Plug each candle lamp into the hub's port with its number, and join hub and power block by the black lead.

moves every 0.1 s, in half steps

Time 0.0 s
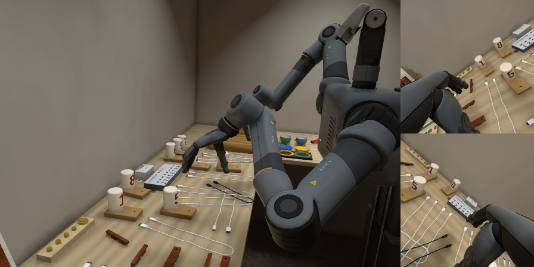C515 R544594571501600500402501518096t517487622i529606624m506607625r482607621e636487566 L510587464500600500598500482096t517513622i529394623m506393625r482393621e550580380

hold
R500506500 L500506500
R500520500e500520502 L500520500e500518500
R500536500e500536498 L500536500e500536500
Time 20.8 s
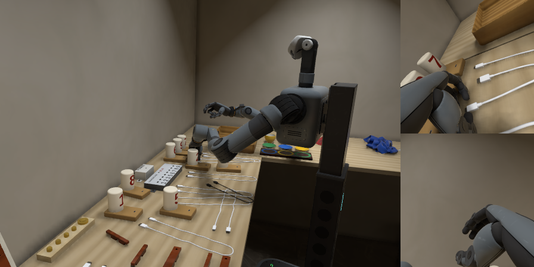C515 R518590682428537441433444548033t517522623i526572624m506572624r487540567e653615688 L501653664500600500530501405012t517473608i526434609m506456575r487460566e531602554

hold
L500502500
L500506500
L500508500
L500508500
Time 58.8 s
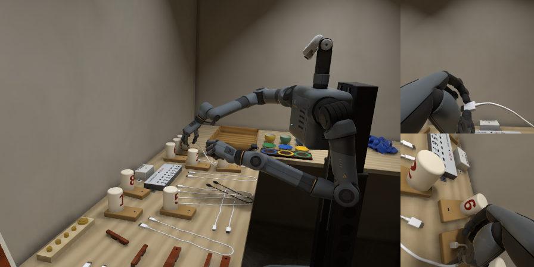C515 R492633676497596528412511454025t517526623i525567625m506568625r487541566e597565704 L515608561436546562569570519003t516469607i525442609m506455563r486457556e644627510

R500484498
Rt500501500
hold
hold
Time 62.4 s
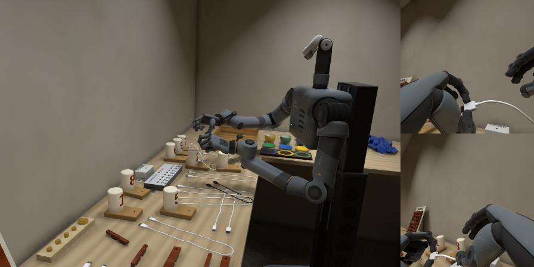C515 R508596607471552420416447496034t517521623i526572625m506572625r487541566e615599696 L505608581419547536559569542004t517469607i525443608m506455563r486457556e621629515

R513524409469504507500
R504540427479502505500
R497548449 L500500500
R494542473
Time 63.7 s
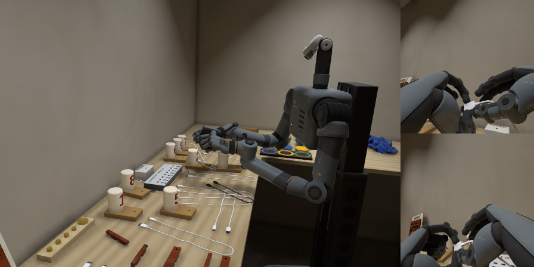C515 R509605589469538413411458514026t517526623i526569625m506568624r487541566e621624668 L505608581419547536559569542004t517469607i525443608m506455563r486457556e621629516

R500496492488516457500t501514496i499493498m500492497r500500498
R500496492488516457500t500501500i500499500m500499500r500499500e499518441 Lt501491497i499510494
R498496492489514461500t501508499i500496500m500496499r500500499 L500500500
R498498490490512465500t499492503i500503502m500505502r500500502
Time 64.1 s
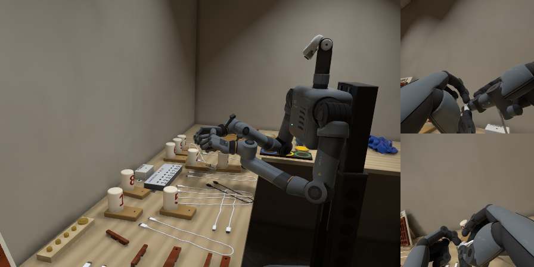C515 R509604588471539413404489527017t517531622i525566624m506564623r487540566e621628655 L505608581419547536559569542004t517469608i525443608m506455563r486457556e621629515

R497502488492510475500i500502501e485504471
R497502486496506482500t499497501i500499500m500499501e485500487
R498502490498502492500t500505500i499494500m500495500e489500496
Re496500501
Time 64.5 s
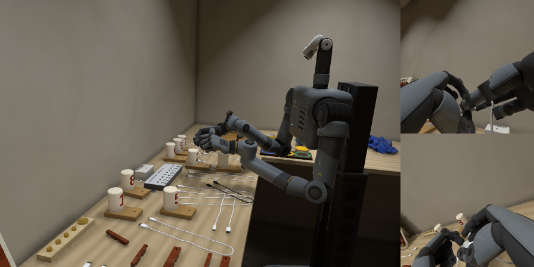C515 R508605585472540412405503531019t517529624i525564625m506564625r487540567e618628651 L505608581419547536559569542004t517469608i525443608m506455563r486457556e621629515

Rt500505500i500495500m500495500
Rt500504500i499493499m500495500
Rt500504500m500495500
Rt500504500i499493499m500495500
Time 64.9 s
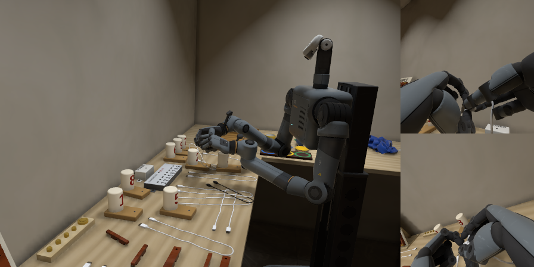C515 R508605585472540412405503532009t517534624i525561625m506559625r487541567e618628651 L505608581419547536559569542004t517469608i525443608m506455563r486457556e621629515

Rt500499500i499493499m500495500
Rt500499500i499492499m500495500
Ri499491499m500495500
Ri499490499m500497500
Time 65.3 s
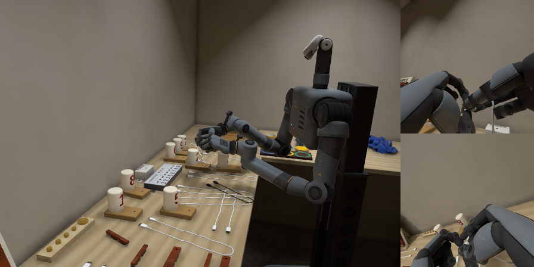C515 R508605586472540413405503532006t517533624i524558626m506553625r487540567e618628651 L505608581419547536559569542004t517469608i525443608m506455563r486457556e621629515

Ri499489497m500500499
Rt501514496i499488496m500493497r500500498
Rt503526491i499485494m500488494r500500497 Lt502490496i499509494
Rt504534485i498481491m500484491
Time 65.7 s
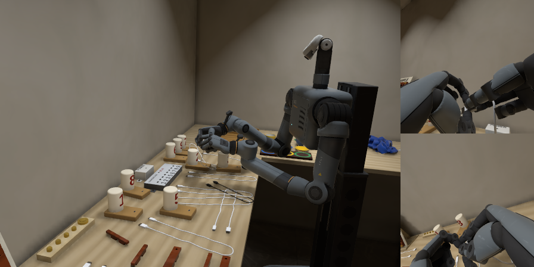C515 R508605586472540413405503532000t517536624i524551625m506552625r487541565e618628651 L506608581419546536559569542005t517470608i525444607m506455563r486457556e621629515

Rr500500497
Ri499483492m500483490r500500497
Rr500500497
Rr500500497
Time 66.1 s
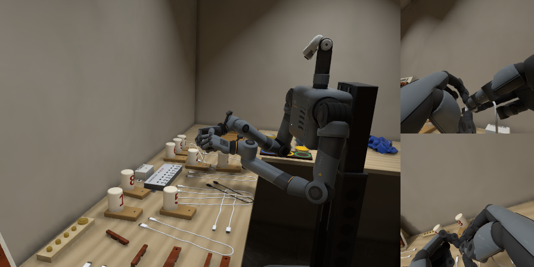C515 R508605586472540413405503532000t518538623i524551625m506552625r487541562e618628651 L506608581419546536559569542005t517471608i525444607m506455563r486457556e621629515

Rr500500497 Li500508496
hold
Rr500501497
hold
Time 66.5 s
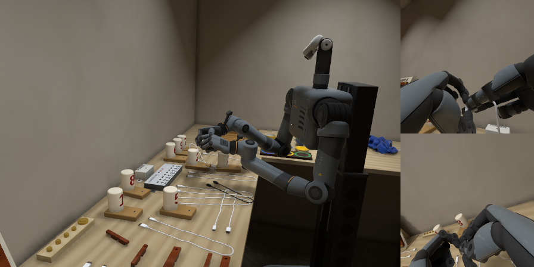C515 R508605586472540413405503532000t518539623i524551625m506552625r487541558e618628651 L506608581419546536559569542005t517471608i525444607m506455563r486457556e621629515

hold
Rr500501499 L500500500500500500500
hold
Lt502488494
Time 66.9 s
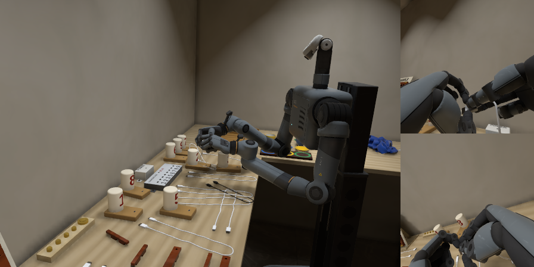C515 R508605586472540413405503532000t518539623i524550625m506552625r486542557e618628651 L506608580419546536559569543005t517471608i525444607m506455563r486457556e621629515

hold
Lt502488495i500507497
Lt501494498i500503499
Lt500501500i500501500
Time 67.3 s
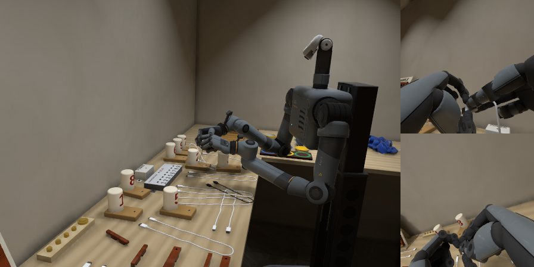C515 R508605586472540413405503532000t518539623i524550625m506552625r486542557e618628651 L506608580419546536559569543005t517471608i525443608m506455563r486457556e621629515

Li500499500
Lt500502500i500498500
Lt500502500i501497500
Lt500504500i501495501
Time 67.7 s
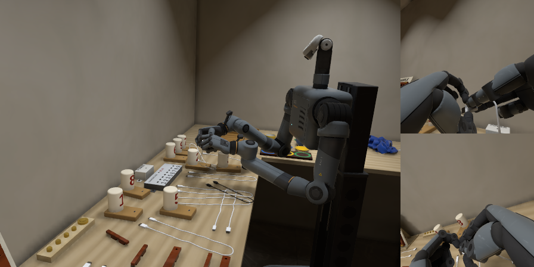C515 R508605586472540413405503532000t518539623i524550625m506552625r486542557e618628651 L506608580419546536559569542008t517473608i525443606m506455563r486457556e621629515

Li501490502m500501505r500501504
Lt500501500i501489503m500500506r500502506
Lt500499499i501489503m500500506r500502508
Li501490503m500500506
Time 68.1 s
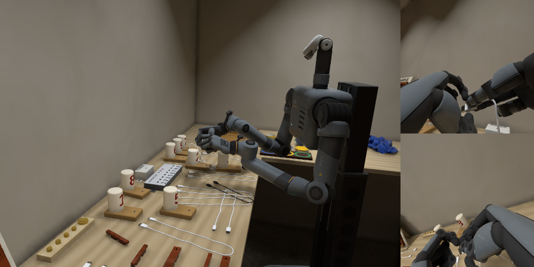C515 R508605586472539413405503532000t518539623i524550625m506552625r486542557e618628651 L506608581419546536559569542013t518475608i526434607m506455570r487460563e621629515

L502496498t500499500i501491504r500500504
L509494494t500499500m500501504
Rt502526489i499486494m500484492 L517492484i500502500
Rt501521492i499489495m500487493 L526490478i500505499r500500501
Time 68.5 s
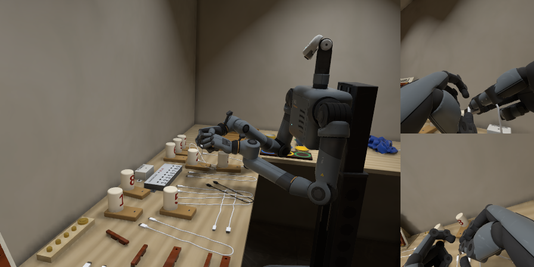C515 R508605585472540412405503531000t518539623i524549625m506552626r486542557e618628651 L508607578419547536559569542014t518474607i526430610m506456574r487459566e623629514

L520490481i500505499
L510496492i500503499
L502500498
hold
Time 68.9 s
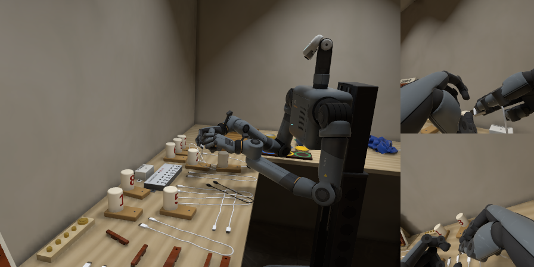C515 R508605585472540412405503531000t518538623i524549624m506552626r486542557e618628651 L510606576419547536559569542012t518474607i526433609m506456575r487460567e626629512

hold
hold
hold
L500500498
hold
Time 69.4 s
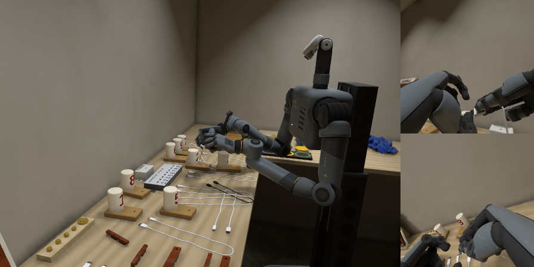C515 R508605585472540412405503531000t518538623i524549624m506552626r486542557e618628651 L510606576419546536559569542012t518474607i526433609m506456575r487460567e626629512

hold
R497500503502500500500
R481506516511496502500 L503500493
R464514531521490503500 L505502487
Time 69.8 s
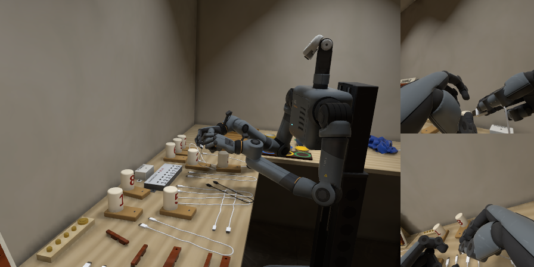C515 R507606587473542414405502531000t518538623i524549624m506552626r486542557e616628653 L511606576419546536559569542012t518474607i526433609m506456575r487460567e626629511

R453516537532486505500 L505502485
R448516540539484508500 L504502483
R448514540543480511500t502525490i499487495m500485492 L505504478
R449514538549478510500t502523490i499488495 L509504475
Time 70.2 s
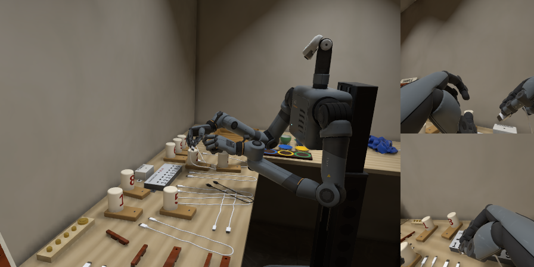C515 R496610595481563425402489517000t518539624i524550625m506552626r486542557e603620666 L512607572419547536559569542012t518474607i526433609m506456575r487460567e629628508

R451514538551478509500t502526488i499486494m500484491 L509502475
R451514538552478511500t503528486i499484493m500483490 L507502476
R451514536552478511500t503530485m500482489 L507504478
R453516535551478509500i499484492 L508504480e511492477
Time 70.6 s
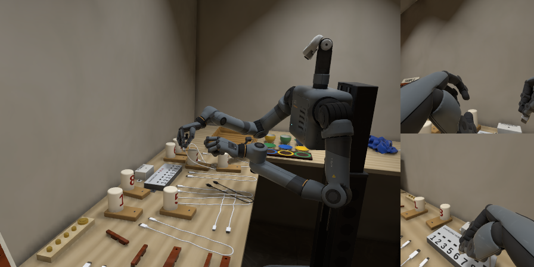C515 R486614604486586452402480493000t518539623i524549624m506552626r486542557e589607674 L513607567419547536559569542012t518474607i526433609m506456575r487460567e633627505

R452518533549478510500 L506504480
R452520533547478510500 L506504480
R454526535543482509500 L506502482
R460532531537484508500 L505500485
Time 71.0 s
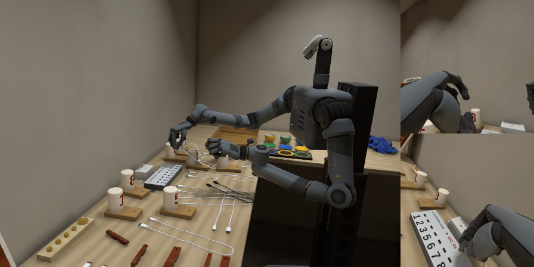C515 R475620612485597482407480470000t518539623i524549624m506552626r486542557e579597676 L515608562419547536559569542012t518474607i526433609m506456575r487460567e635625501

R468542523528488506500
R479552517519492504500
R490554508511496504500
R498544502t502524490i499487495m500484492r500501499 L500500500
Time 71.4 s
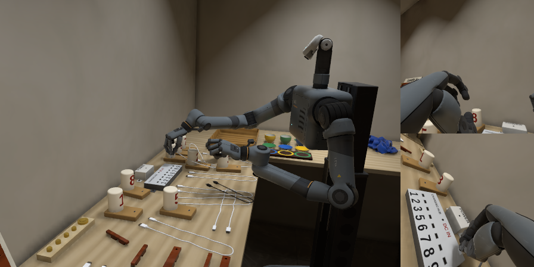C515 R470630616483598496410483461000t518539623i524549624m506552626r486542557e577596674 L515608561419547536559569542012t518474607i526433609m506456575r487460567e636625500

R502524500t502521491i499488495m500486492
R502508500500500500500
Rt502522491
hold
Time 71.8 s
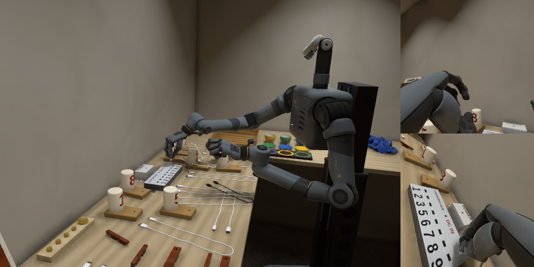C515 R470633616482598497410483461000t518539623i524549625m506552626r486543556e578597673 L515608561419546536559569542012t518474607i526433609m506456575r487460567e636625500

hold
hold
R500500498
hold
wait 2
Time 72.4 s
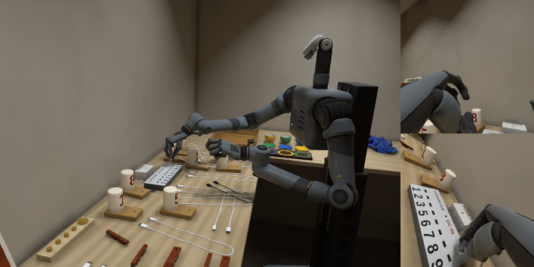C515 R470634616482598497410483461000t518538623i524549625m506552626r486543556e578597673 L515608561419546536559569542012t518474607i526433609m506456575r487460567e636625500

R504504499500496500500
R508508498500494500500
R508512498498494500500
R510512498498494500500
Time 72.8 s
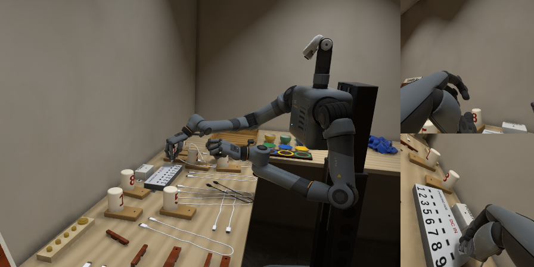C515 R472635616482598495411482457000t518538623i524549625m506552626r486543556e579598674 L515608561419546536559569542012t518474607i526433609m506456575r487460567e636625500

R510512498500494500500
R508512498500494500500
R504512499
R502512500500498500500
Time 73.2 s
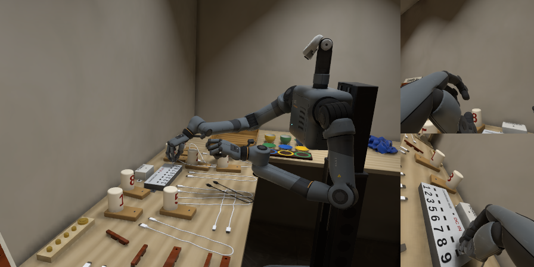C515 R473638615482598495413482454000t518538623i524549625m506552626r486543556e580598674 L515608561419546536559569542012t518474607i526433609m506456575r487460567e636625500

R502510500
R500510500
R500512502
R502512502
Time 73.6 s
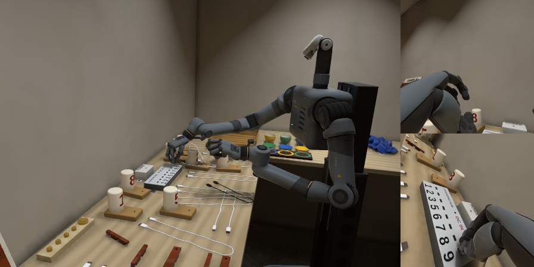C515 R473640615482598494413482454000t518538623i524549625m506552626r486543556e580599674 L515608561419546536559569542012t518474607i526433609m506456575r487460567e636625500

R502512502t502524490m500485493r500500501
R500510502t502527488i499486494m500484492
Rt503529486i499484493m500483490
Rt503530485i499483492m500482489
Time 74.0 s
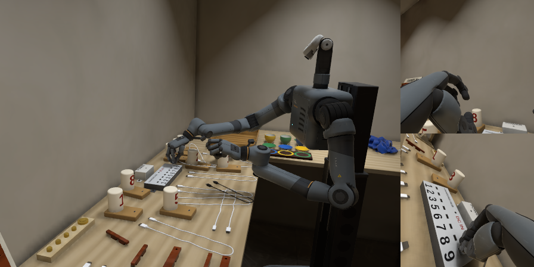C515 R473640615482598494413481454000t518539623i524549624m506552626r486543557e580599674 L515608561419546536559569542012t518474607i526433609m506456575r487460567e636625500

Rt504532484i499483492m500481489
R501516504t504534483i499482492m500480489
R501522506m500480488
R502526508
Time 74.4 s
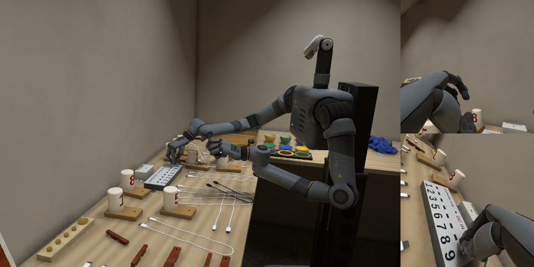C515 R473641615481598494413481454000t518539623i524548624m506552626r486543557e580600674 L515608561419546536559569542012t518474607i526433609m506456575r487460567e636625500

R502530508
hold
R499522506
hold
hold
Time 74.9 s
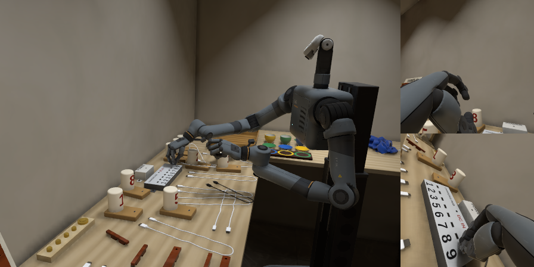C515 R473642615481598494414481454000t518539623i524549624m506552626r486543557e581600674 L516608561419546536559569542012t518474607i526433609m506456575r487460567e636625500

R500510502
R500500500t503526488i499486494m500484491
R500498498t501509497i500495498m500494497
Rt500499500i500501500m500501500
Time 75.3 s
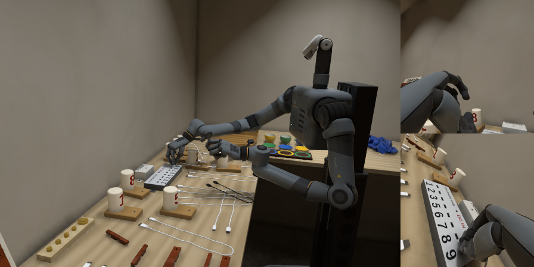C515 R473641615482598495413482454000t518538624i524549624m506553626r486543557e580600674 L515608561419547536559569542012t518474607i526433609m506456575r487460567e636625500

Rt500499500
Rt500499500i500502501m500502500
Rt500499499i500504501m500502499
R500500502t500496500i501508500m500506499r500499501
Rt499489500i502518500m500512498r500499505
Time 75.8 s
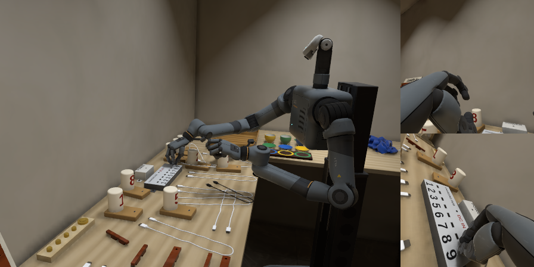C515 R473642615483598495413482454002t518535623i524552625m506557626r486543557e580600674 L515608561419546536559569542012t518474607i526433609m506456575r487460567e636625500

Rt499491500i502519498
Rt499496500i501510500m500505500r500499505
Rt500501500i500501500r500499505
Rm500498500r500499504
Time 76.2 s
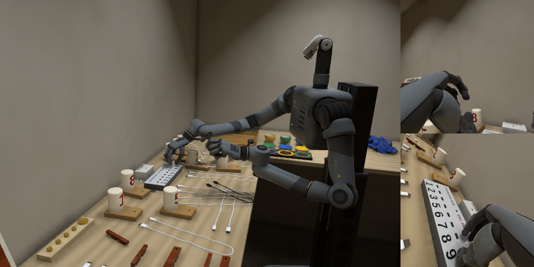C515 R473642615482598495413482454022t517528624i525567625m506566625r487542563e580600674 L515608561419546536559569542012t518474607i526433609m506456575r487460567e636625500

R500496500i500498500r500499503
R500484500
R500468500t500497500i500502500m500503500
R500446500
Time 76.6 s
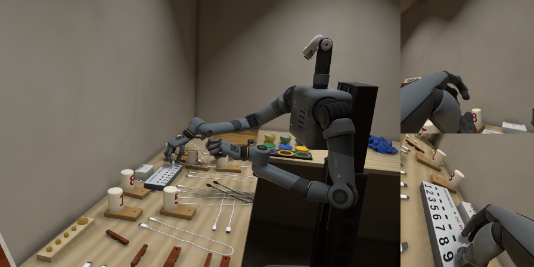C515 R473638615482598495413482454020t517528624i525565624m506565625r487541566e580599674 L515608561419546536559569542012t518474607i526433609m506456575r487460567e636625500

R500434500t500498500
R500454500
hold
hold
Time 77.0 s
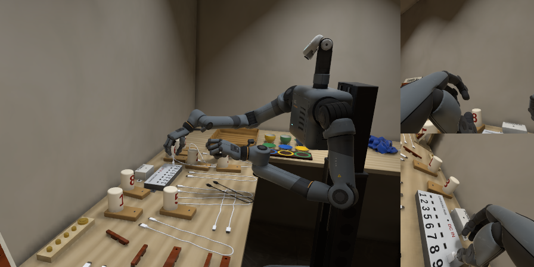C515 R473629615482598495413482454024t517526624i525567624m506568625r487541566e579596676 L515608561419546536559569542012t518474607i526433609m506456575r487460567e636625500

R500500500
R502496500
R502476500
R500456500e492480510
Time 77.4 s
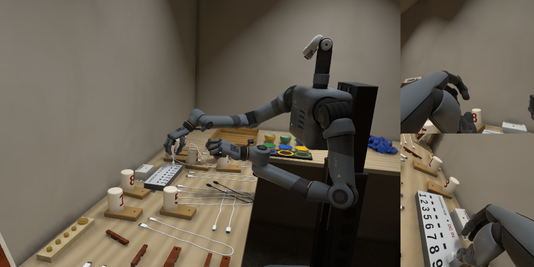C515 R473627615482598495413482454024t517526624i525567624m506568625r487541566e578595676 L515608561419546536559569542012t518474607i526433609m506456575r487460567e636625500

R500446498e488474511
R500450498
R500468500
R500488500
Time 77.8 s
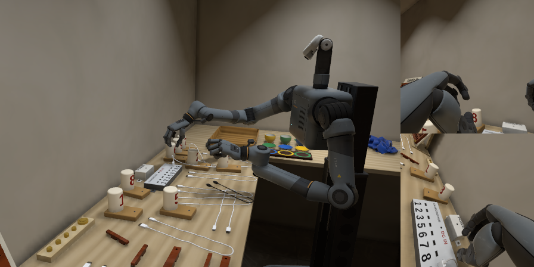C515 R473617615482598495413482454024t517526624i525567624m506568625r487541566e576591678 L515608561419546536559569542012t518474607i526433609m506456575r487460567e636625500

hold
hold
hold
Rt500496501i501506502m500496498
Rt500484502i502518503m500484486
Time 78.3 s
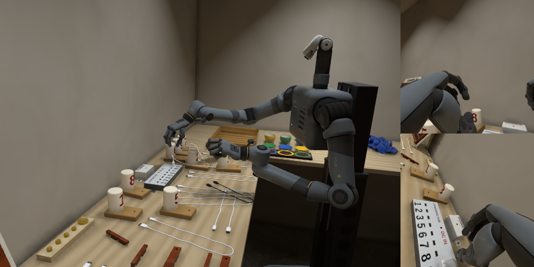C515 R473617615482598495413482454027t517524624i526571626m506565623r487541566e576591678 L515608561419546536559569542012t518474607i526433609m506456575r487460567e636625500

Rt500471501i503530501m500479470
Rt500467497i503530497m500482460
Rt500476496m500492467
Rm500497484
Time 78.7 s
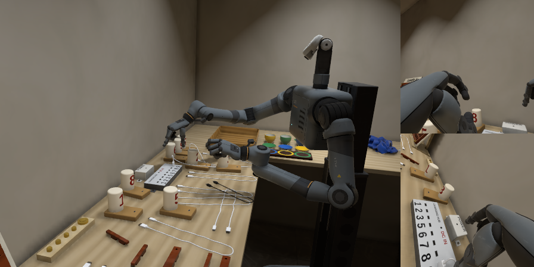C515 R473617615482598495413482454066t517489623i529601625m506544579r487541566e576591678 L515608561419546536559569542012t518474607i526433609m506456575r487460567e636625500

Rm500499494
Rm500500497
hold
Lt499503504i500496506m500500505
Lt499513512i501484514m500496522
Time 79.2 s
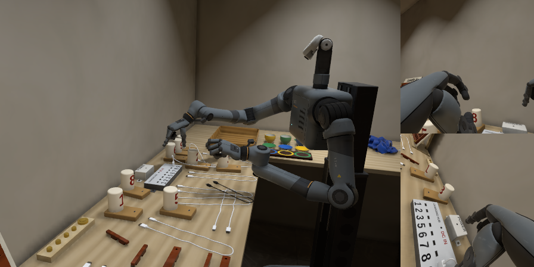C515 R473617615482598495413482454069t517487622i529602625m506543575r487541566e576591678 L515608561419546536559569542013t517474608i526432611m506457576r487460567e636625500

Lt499528515i502470514m500474541
Lt500533510i503470508m500451542
Lt501525503i502478501m500443526
Lm500464507
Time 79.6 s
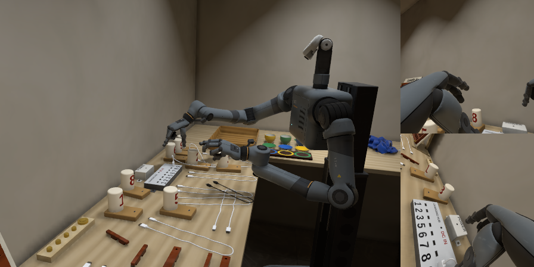C515 R473617615482598495413482454069t517487622i529602625m506543575r487541566e576591678 L515608561419546536559569542087t517508623i529397624m506412625r487460567e636625500

Lt500505499m500481500
hold
hold
hold
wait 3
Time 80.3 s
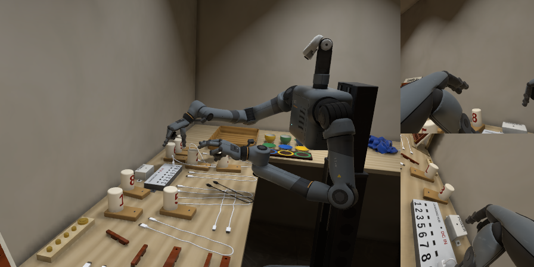C515 R473617615482598495413482454069t517487622i529602625m506543575r487541566e576591678 L515608561419546536559569542096t517513622i529396624m506393625r487460567e636625500

R512514489502488498500t500502501i500499500 L489490496502510500500t500492502i500502501m500502500
R524530478503476495500t500507502i499494500 L478478493506520499500t500486502i499507501m500508500
R529538473505468493500t500511502i499490500 L473472490509526496500t500483502i499511501m500512500
R528538471507462492500t500514501i499491499 L473472490509530496500t500488500i499511500m500512500
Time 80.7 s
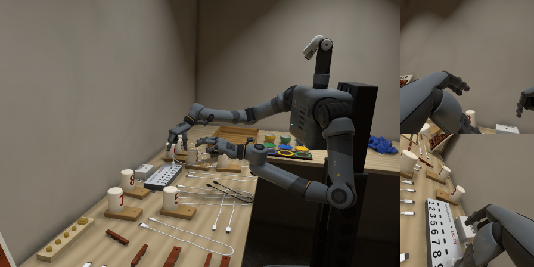C515 R477622611486599494421486441059t517492623i528594626m506543575r487541566e577591678 L511605560425546548565566537081t517500624i528403625m506401625r487460567e631623495

R528538471507456492500i499492493 L473472488511534495500t500491500i499509500m500512500
R530540471508452490500t500505499i499490487 L473472488513536495500t500490500i499509500m500512500
R529538473508454490500t500503495i499489485 L473472490513538495500t500487500i499510500m500512500
R527538474508458490500t500508489i499490490 L471472490513538495500t500488500i499509500m500512500
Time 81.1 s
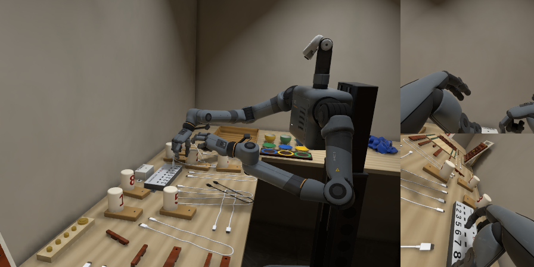C515 R484631605494600497445494417041t517504623i527580613m506543575r487541566e574589676 L506598559443543570575561524054t517487624i527416625m506416625r487460567e622614482

R523540474506462490500t500511485i499489496 L471474490511534495500i499510500m500512500
R522542479505468493500t500510488i499491499 L471472488511530495500t500499500i500505500m500505500
R515548486503480495500t500510494i499495500 L473474490509526496500t500498500i499506500m500504500
R509550494502490498500t500510498i500498500 L476476493507522496500t500496499i500504499m500503499
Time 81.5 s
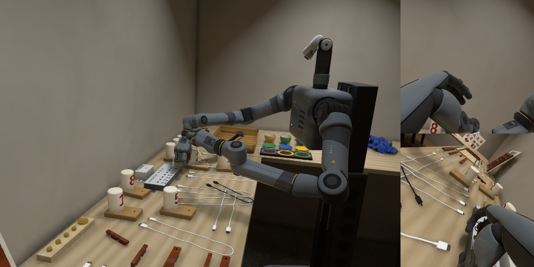C515 R489640601500600499465499406022t517517609i526569609m506543575r487541566e571590671 L500592557462538584581557511038t517480624i526425625m506426625r487460567e612605474

R504532499t501501499i500497499m500500499 L485484495504512499500t500498500m500502500
Rt501505498i499491497m500500497r500500498
Rt500501499i500501500m500501500r500500501 Lt500501500
R500498500t499503500i500503501m500500501 L502500502
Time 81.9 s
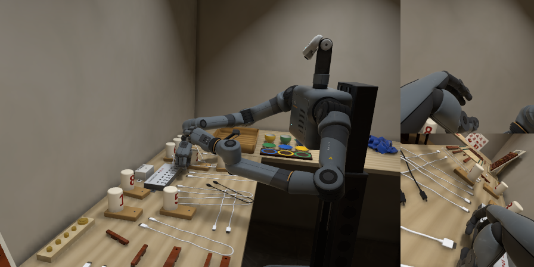C515 R489644601500600499467499406014t518523607i525563607m506543573r487541565e571591670 L498590557467537587582557507034t517478624i526428624m506428625r487460567e609602473

hold
hold
hold
R500500500 L500500502
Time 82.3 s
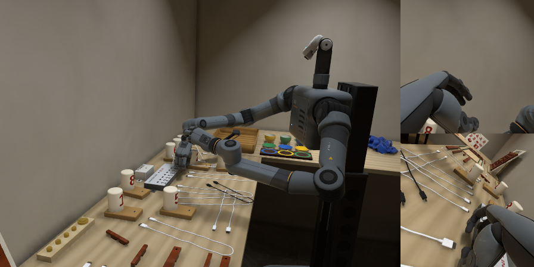C515 R489644601500600499467499406014t517524608i526568609m506543575r487541567e571591670 L498590557467537587582557507034t517478624i526428624m506428625r487460567e609602473

hold
L500500500
hold
hold
R512518497502498500500 L500500500
